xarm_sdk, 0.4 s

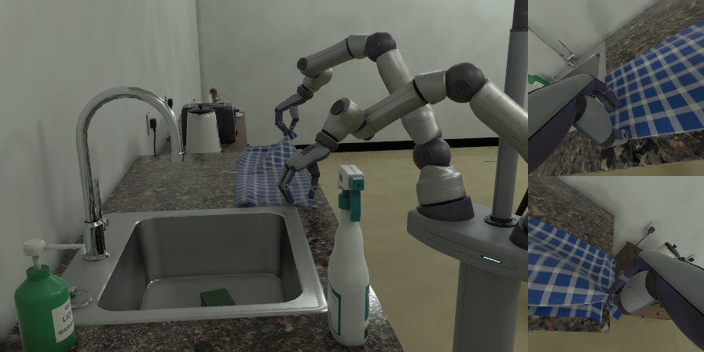R 146 -768 985, 2 -1 -100, 62 -78 2, 0, tips 16 39 136, 22 52 137, 5 53 138, -12 53 134. L 468 -299 928, 1 -4 -100, -94 34 -3, 48, tips 17 -19 137, 25 -83 138, 5 -84 138, -15 -84 134. Camera 1336 766 1387, -55 -78 -28, -81 58 -3
right.set_servo_cartesian([146.3, -768.4, 984.9, 178.8, -0.4, 38.6])
right.set_gripper_position(0)
right.move_thumb(16.1, 39.4, 135.8)
right.move_index(22.5, 52.0, 137.0)
right.move_middle(5.5, 53.2, 137.6)
right.move_ring(-11.9, 53.0, 133.7)
left.set_servo_cartesian([467.6, -299.5, 927.8, -178.5, -1.7, -109.9])
left.set_gripper_position(389)
left.move_thumb(16.5, -18.7, 136.6)
left.move_index(25.4, -83.2, 137.5)
left.move_middle(5.5, -83.9, 138.1)
left.move_ring(-14.8, -84.1, 133.6)

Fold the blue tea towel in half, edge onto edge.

right.move_thumb(20.8, 74.0, 119.4)
right.move_index(20.4, 31.3, 126.2)
right.move_middle(5.5, 41.3, 130.8)
right.move_ring(-12.5, 53.7, 133.7)
left.set_servo_cartesian([467.6, -299.5, 923.8, -178.4, -1.7, -109.8])
left.set_gripper_position(336)
left.move_thumb(16.4, -23.7, 137.5)
left.move_index(25.4, -79.2, 138.5)
left.move_middle(5.5, -78.9, 138.1)
left.move_ring(-14.8, -79.1, 133.6)
